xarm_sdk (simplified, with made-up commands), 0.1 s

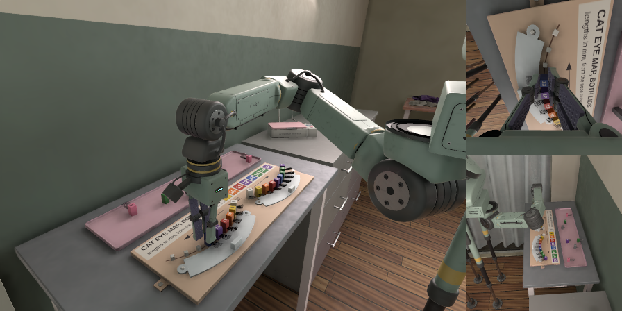R 550 200 37, 0 0 -100, 99 -12 0, 15. Base. Camera 243 509 391, 56 -73 -38, -79 -61 1
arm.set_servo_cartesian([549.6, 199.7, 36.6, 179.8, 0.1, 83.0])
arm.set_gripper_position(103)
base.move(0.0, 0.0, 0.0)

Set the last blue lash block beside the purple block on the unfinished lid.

arm.set_servo_cartesian([549.6, 199.6, 35.7, 179.8, 0.1, 83.0])
arm.set_gripper_position(175)
base.move(-0.1, 0.0, 0.0)
